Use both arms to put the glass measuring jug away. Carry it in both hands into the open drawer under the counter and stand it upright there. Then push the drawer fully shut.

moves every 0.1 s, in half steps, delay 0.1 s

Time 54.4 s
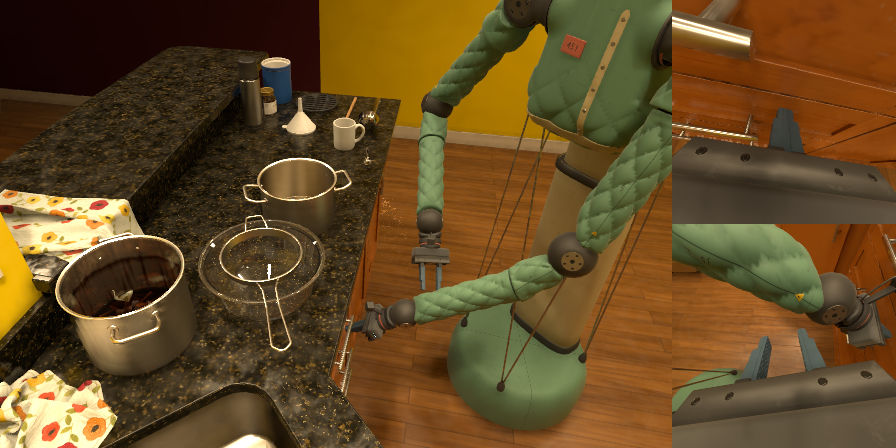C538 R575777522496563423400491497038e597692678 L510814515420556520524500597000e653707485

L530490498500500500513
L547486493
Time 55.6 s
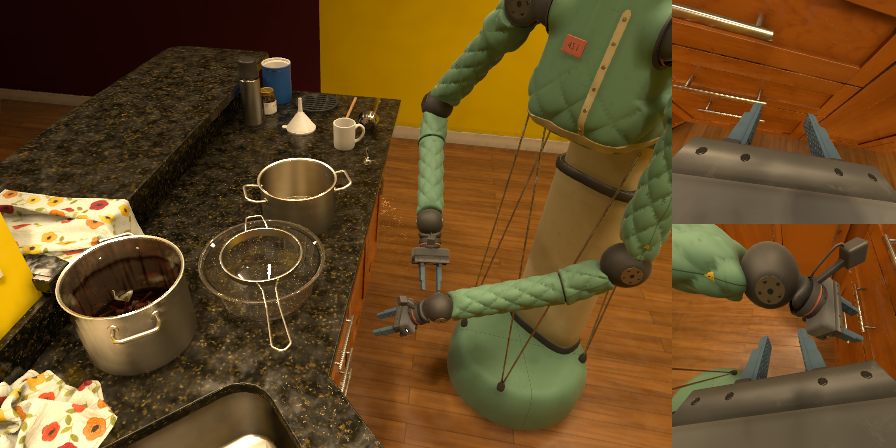C538 R575777522497563423400491497038e597692678 L533803510420556520524500597060e690717485

hold
L501496499
hold
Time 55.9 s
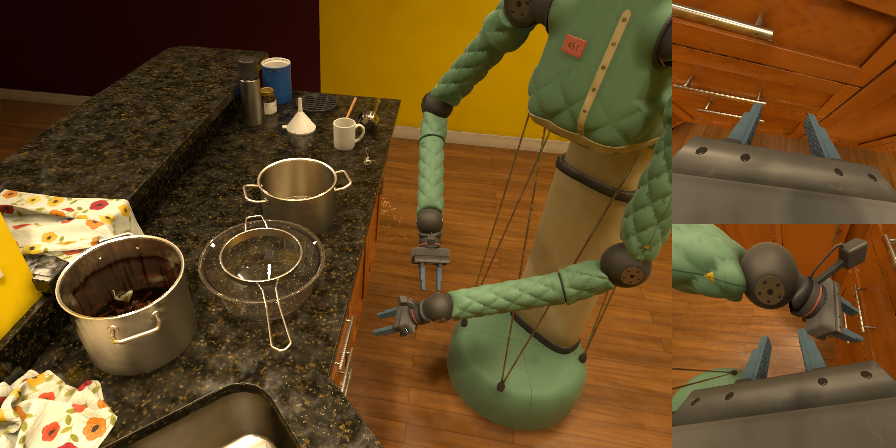C538 R575777522496563423400491497038e597692678 L533803510419556520524500597060e690717485

hold
L500498500
hold
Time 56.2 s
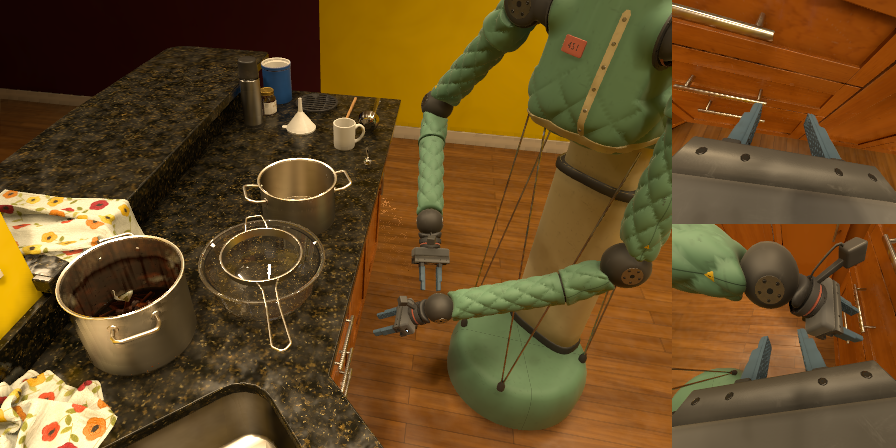C538 R575777522496563423400491497038e597692678 L533803510419556520524500597060e690717485

hold
hold
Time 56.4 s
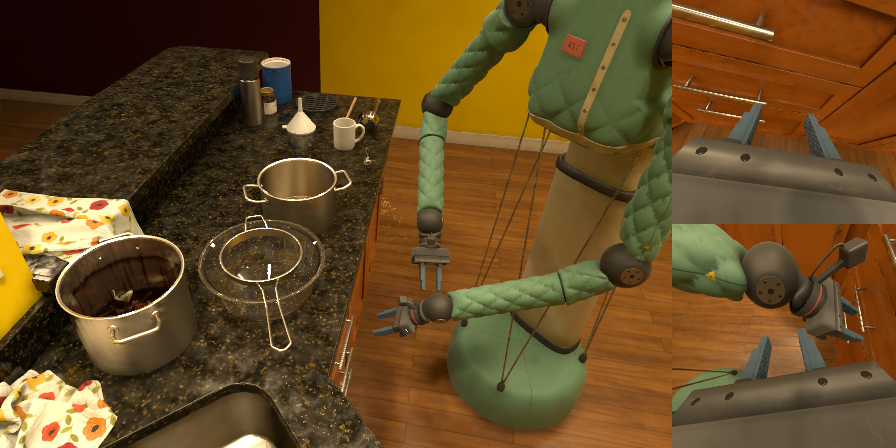C538 R575777522496563423400491497038e597692678 L533803510419556520524500597060e690717485

hold
hold
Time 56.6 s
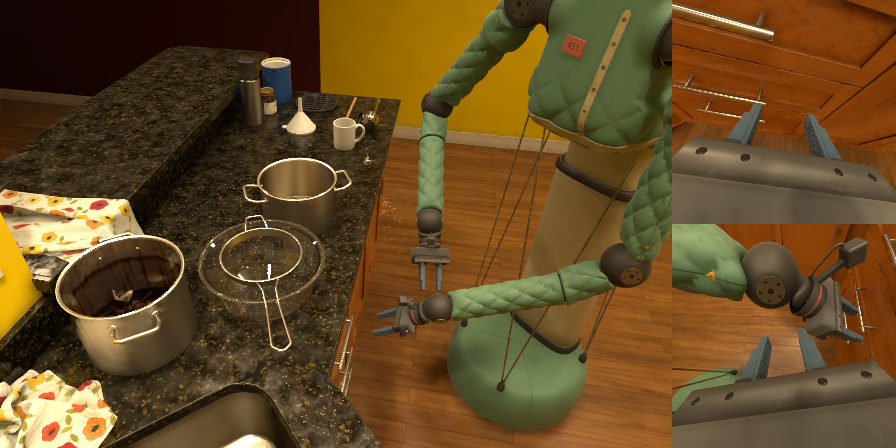C538 R575777522496563423400491497038e597692678 L533803510419556520524500597060e690717485

hold
hold
